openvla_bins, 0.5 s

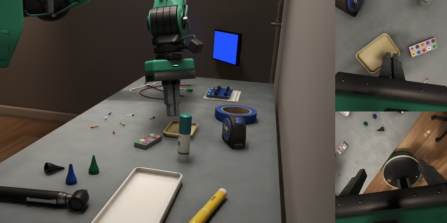R -265 -183 678, -5 96 28, -86 11 -50, 110. L 13 -1 928, 7 99 8, -86 10 -50, 3. Camera 1121, 4 -96 -28

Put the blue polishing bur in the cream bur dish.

128 128 128 128 128 128 255 142 138 144 111 131 119 0
